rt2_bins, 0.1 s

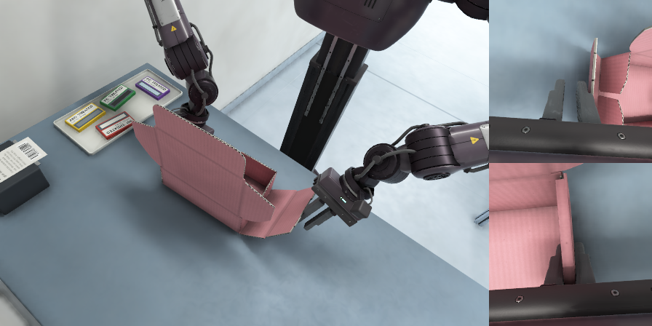R 448 -197 28, 40 0 -91, -2 -100 -1, 9. L 456 150 106, 41 -36 -84, -3 -93 38, 14. Base. Camera 852 140 732, -57 -23 -79, -52 84 13

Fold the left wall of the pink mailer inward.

0 128 128 128 128 128 128 255 128 123 133 123 129 128 150 128 128 128
